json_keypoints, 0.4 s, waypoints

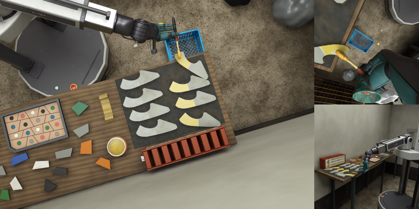R 688 236 871, 74 58 -34, -40 -4 -92, 5, tips 15 36 122, 22 58 122, 5 55 123, -12 53 119, -27 53 107. Base. Camera 809 -178 2144, -4 8 -100, 90 44 0
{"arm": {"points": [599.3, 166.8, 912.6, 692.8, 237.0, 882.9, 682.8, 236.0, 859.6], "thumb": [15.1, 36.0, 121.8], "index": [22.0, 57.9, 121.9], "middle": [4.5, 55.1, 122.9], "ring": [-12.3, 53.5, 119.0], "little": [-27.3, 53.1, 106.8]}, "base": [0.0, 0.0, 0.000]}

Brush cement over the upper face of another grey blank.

{"arm": {"points": [599.9, 165.2, 912.5, 692.4, 235.2, 880.4, 684.5, 234.4, 862.0], "thumb": [14.5, 52.8, 114.8], "index": [20.9, 51.4, 119.5], "middle": [4.7, 50.3, 120.8], "ring": [-12.3, 52.5, 119.0], "little": [-28.0, 53.6, 106.9]}}
